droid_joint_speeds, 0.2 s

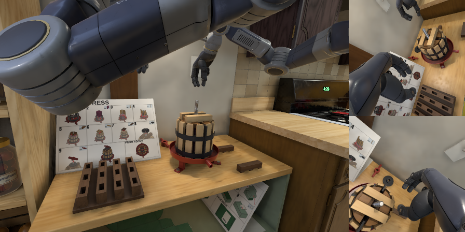R joints 4 79 -66 85 44 -103 66, 515 33 356, -10 -3 -100, 100 -1 -10, 38, tips 15 20 124, 24 73 125, 7 73 125, -10 41 66, -22 40 59. L joints 78 66 -46 107 93 -104 -23, 388 330 402, 0 0 -100, -71 71 0, 33, tips 15 -23 125, 23 -70 125, 6 -71 126, -10 -40 66, -22 -40 59. Torso joints 661. Base. Camera -131 421 383, 90 -38 -23, -38 -92 4

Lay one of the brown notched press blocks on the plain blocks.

[0.73, -0.15, 0.02, 0.59, -0.01, 0.04, -0.20, 0.61, 0.000, 0.000, 0.000, 0.000, 0.000, 0.000, 0.000, 0.000, 0.000, 0.000, 0.000, 0.000, 0.000, 0.000, 0.000, 0.01, 0.00, 0.00, -0.01, 0.00, 0.00, -0.02, 0.66, 0.000, 0.000, 0.000, 0.000, 0.000, 0.000, 0.000, 0.000, 0.000, 0.000, 0.000, 0.000, 0.000, 0.000, 0.000, 0.000, 0.000, 0.000, 0.00]
